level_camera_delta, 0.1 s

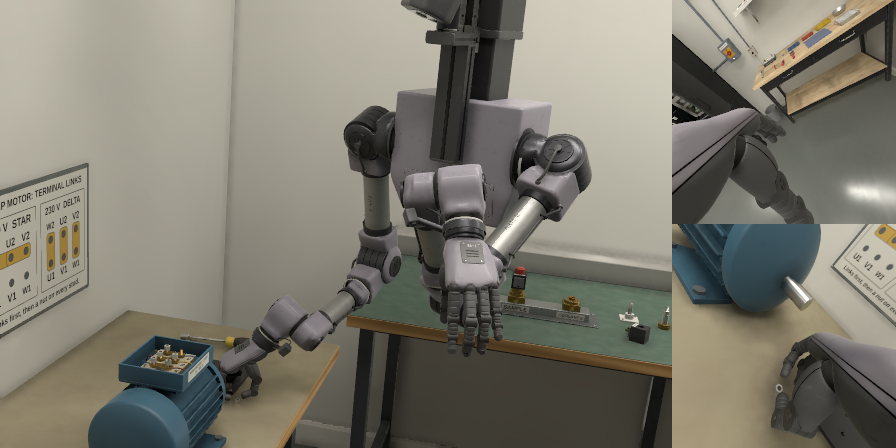R -160 875 1713, 0 100 0, -98 0 -20, 11, tips 15 29 108, 22 65 110, 5 44 75, -11 40 66, -27 38 59. L 209 461 1170, 0 100 0, -5 0 100, 96, tips 15 12 123, 26 -105 124, 5 -106 125, -16 -106 122, -40 -102 103. Base. Camera 883, 2 26 97, 100 -7 0

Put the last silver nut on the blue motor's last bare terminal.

R501510500500500500501t500500500i500500500m500500500r500500500l500500499 L500500500 B500500500
